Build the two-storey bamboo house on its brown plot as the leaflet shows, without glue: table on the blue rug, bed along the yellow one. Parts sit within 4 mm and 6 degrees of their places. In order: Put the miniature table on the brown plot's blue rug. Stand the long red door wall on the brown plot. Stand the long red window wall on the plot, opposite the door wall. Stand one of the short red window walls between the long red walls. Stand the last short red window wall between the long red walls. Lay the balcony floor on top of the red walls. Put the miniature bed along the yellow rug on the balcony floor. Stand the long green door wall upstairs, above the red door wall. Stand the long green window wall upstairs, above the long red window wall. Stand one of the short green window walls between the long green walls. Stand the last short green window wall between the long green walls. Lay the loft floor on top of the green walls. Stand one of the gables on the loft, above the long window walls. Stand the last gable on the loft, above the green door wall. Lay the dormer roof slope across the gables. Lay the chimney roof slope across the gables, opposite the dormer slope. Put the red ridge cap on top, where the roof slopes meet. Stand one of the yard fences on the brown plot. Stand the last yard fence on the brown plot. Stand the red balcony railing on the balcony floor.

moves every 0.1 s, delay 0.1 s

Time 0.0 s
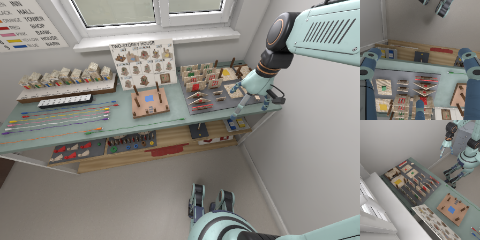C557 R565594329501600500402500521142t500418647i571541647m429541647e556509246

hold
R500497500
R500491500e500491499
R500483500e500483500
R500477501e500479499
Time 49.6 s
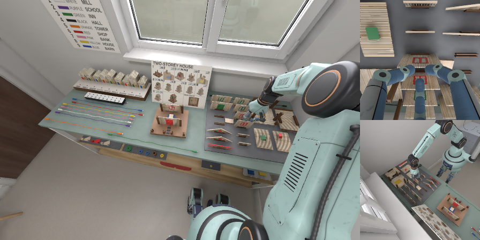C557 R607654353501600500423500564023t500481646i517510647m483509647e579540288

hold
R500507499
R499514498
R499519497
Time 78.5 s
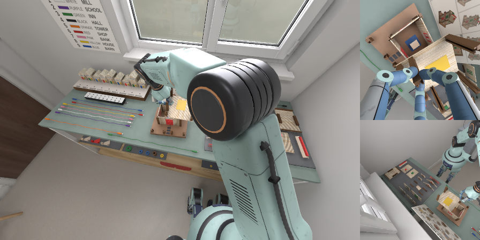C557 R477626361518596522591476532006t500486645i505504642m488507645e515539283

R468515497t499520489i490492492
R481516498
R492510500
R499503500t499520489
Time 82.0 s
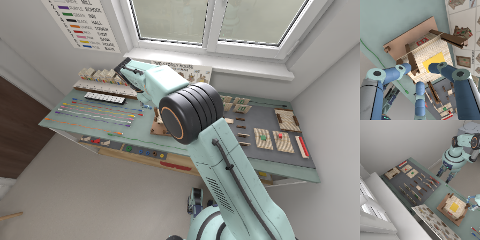C557 R466629361521597515588474541040t500472647i524514646m476514647e507549287

R532486502499499501500t500492500
R548491501498497502500
R558494502498494503500
R561497502497493503500
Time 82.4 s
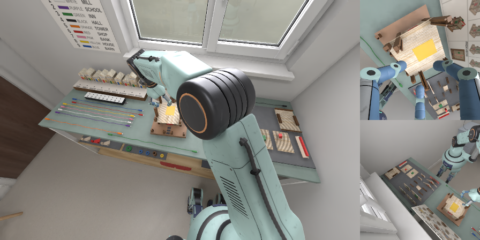C557 R485624362518597514586477546057t500464647i531518646m468518647e520538284

R561499502497494503500
R560500502497495503500
R561499502497495503500
R562499502498495502500
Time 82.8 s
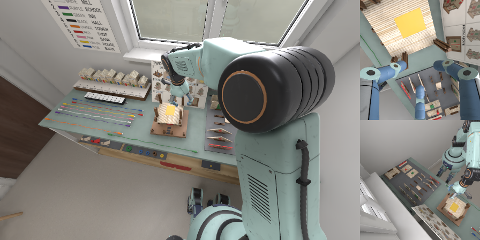C557 R511624362512599511583484554057t500464647i532518646m468519647e535529281

R561499502498495502500
R560500502497495502500
R561500502497495502500
R561500502497495502500
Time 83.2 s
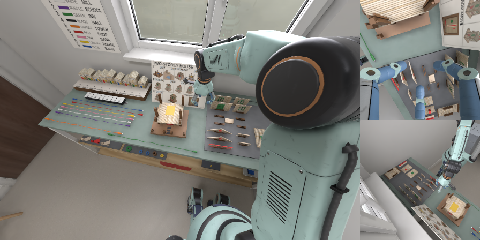C557 R537624363508599509579489561057t500464647i532518646m468519647e547526280

R561499502497494502500
R560501502498494502500
R560504503498495502500
R560509503497494502500
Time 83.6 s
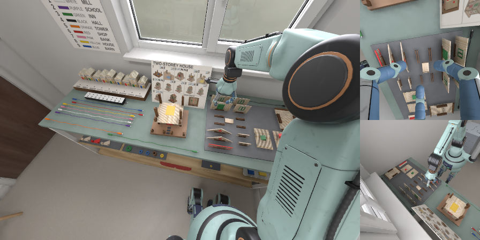C557 R564625363503600505574494567057t500464647i532518646m468519647e557527281

R557517503496494501500
R548525502497495501500
R537531501498496501500
R526536500
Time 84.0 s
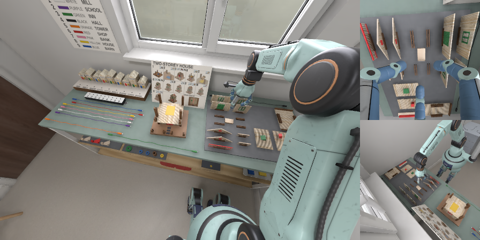C557 R585635364500600501568500573057t500464647i532518646m468519647e567535287

R518539501
R512541500
R508542500
R504543500
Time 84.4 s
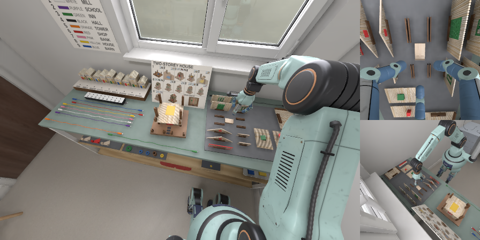C557 R591652364500600500568500574057t500464647i532518646m468519647e571543293

R501541500
R500535500
R500526500
R500514500
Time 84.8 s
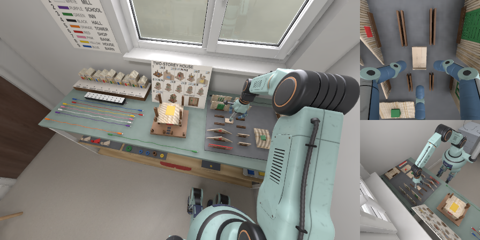C557 R591668364500600500568500574057t500464647i532518646m468519647e573551298

hold
hold
hold
R499511499
R499521499
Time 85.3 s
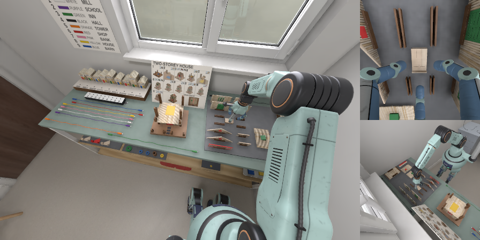C557 R591669364500600501568499574057t500464647i532518646m468519647e573553299

R499524500
R500521500
R500513500
R500505500
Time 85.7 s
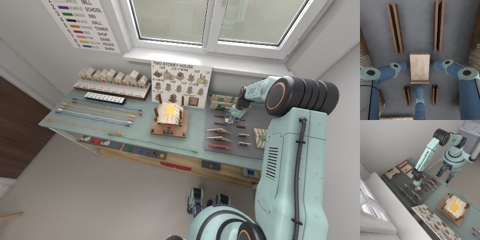C557 R591679364500600500568499574057t500464647i532518646m468519647e574558302

hold
Rt500506500i495498500m506497500
Rt500512500i490494500m510494500
Rt500505500i496498500m505497500
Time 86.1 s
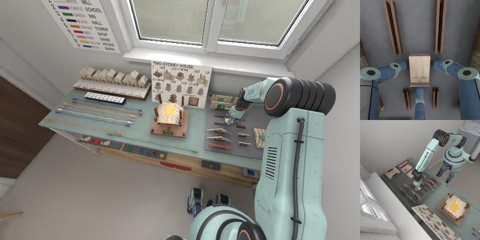C557 R591679364501600501568499574053t500467647i529517646m468518647e573558302

Rt500504499i495497499m508495498
Rt500506498i491495497m511494497
Rt500507498m511494497
hold
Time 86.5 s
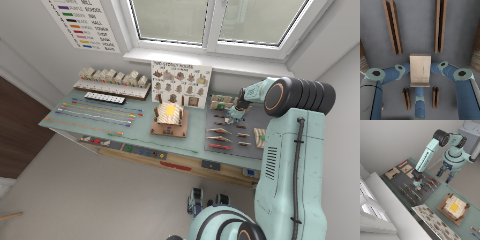C557 R591679364501600501568499574037t500473646i523514646m478513645e573558302

Rt500506498i494494497
hold
Ri494494498
hold
R500498500
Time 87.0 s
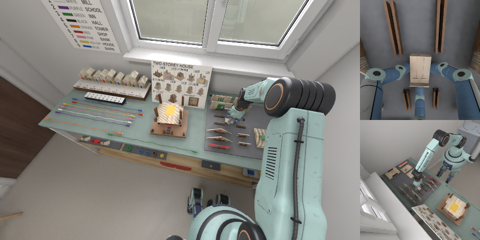C557 R591679364500600501568499574036t500473646i523514646m479512645e574558302

R500490500t500505498i496494498m502498499
R499478500t500504499i497495499m501499500
R495462500
R490450501
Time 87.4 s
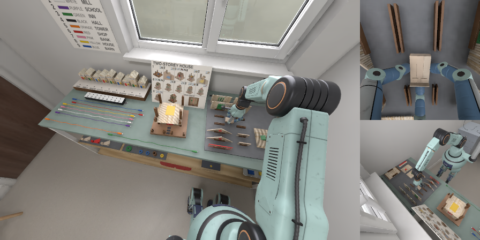C557 R591672364500600501568499574037t500473646i523514646m479512646e572552299

R481447501500498500500i496495498m502498499
R472449502500494500500t500506498i495494497
R461455504499483500500i494494497m504497498
R453463504499472500500t500507498i494494497
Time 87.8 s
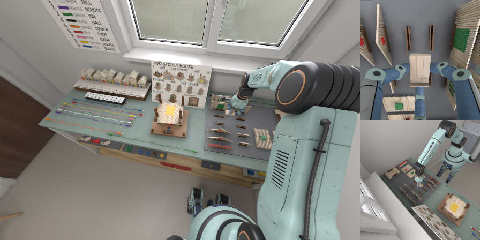C557 R581650365501600502562498578036t500473646i523513646m479512645e565539292

R448471504500468500500
R445477504500469500500
R442481505499471500500
R440482506499472500500
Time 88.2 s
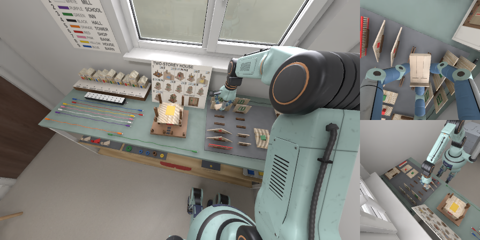C557 R558638367501600502520498598036t500473646i523513646m479512645e554535289

R441483505500473500500
R442484504500473501500t500506498i496494498m502498499
R441484505500472501500t500505498i497495498m500499500
R441485506500472500500i497494498
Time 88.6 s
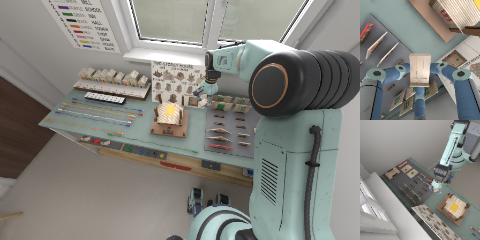C557 R532630369501600501479499598036t500473646i523513646m479512645e544535289

R440486505500471500500
R441489505500470500500i496495498
R443496505500468501500i495494498m502499500
R447506505500467501500m502499499
